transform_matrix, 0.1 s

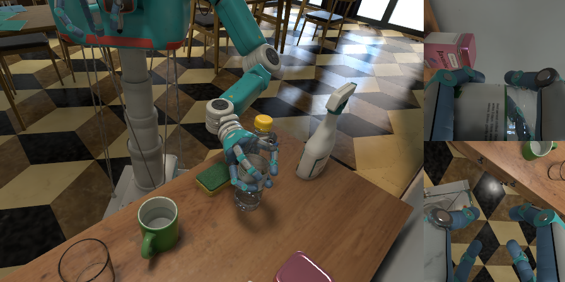R 449 89 376, 10 17 -98, 56 -82 -8, 49, tips 0 -32 123, 32 0 123, 0 31 123, -32 0 123. L 626 430 175, 91 42 -2, -29 68 68, 32, tips 0 25 120, 24 0 119, 0 -21 119, -19 0 118. Camera 964 330 544, -77 0 -64, -5 100 6
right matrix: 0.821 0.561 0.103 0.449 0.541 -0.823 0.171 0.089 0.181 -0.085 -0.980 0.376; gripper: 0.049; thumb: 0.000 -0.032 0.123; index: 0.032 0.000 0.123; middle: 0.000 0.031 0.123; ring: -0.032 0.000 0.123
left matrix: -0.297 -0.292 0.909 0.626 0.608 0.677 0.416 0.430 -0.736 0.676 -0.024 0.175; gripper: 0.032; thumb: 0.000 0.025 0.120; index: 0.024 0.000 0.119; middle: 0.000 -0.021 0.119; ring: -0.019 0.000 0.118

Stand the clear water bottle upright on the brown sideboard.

right matrix: 0.821 0.561 0.103 0.449 0.541 -0.824 0.171 0.088 0.181 -0.085 -0.980 0.376; gripper: 0.050; middle: 0.000 0.031 0.122
left matrix: -0.318 -0.294 0.901 0.638 0.591 0.681 0.431 0.464 -0.741 0.670 -0.042 0.159; gripper: 0.017; thumb: 0.000 0.010 0.115; index: 0.008 0.000 0.113; middle: 0.001 0.000 0.111; ring: -0.003 0.000 0.112
